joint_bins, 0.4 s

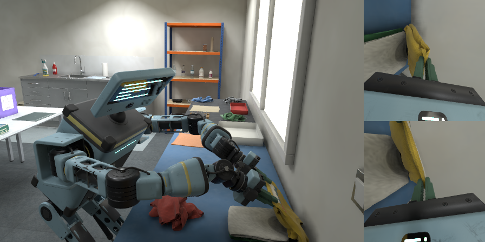R joints 126 23 -92 69 56 -39 -39, 803 -97 165, 82 30 -50, 50 5 86, 7. L joints 130 13 -98 72 42 -54 -11, 777 35 162, 86 -10 -50, 50 6 86, 7. Torso joints 316. Base. Camera 797 -953 662, -34 90 -27, 93 36 2

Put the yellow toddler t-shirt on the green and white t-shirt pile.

126 142 124 157 122 116 145 16 124 135 127 153 127 114 142 15 128 128 128 128
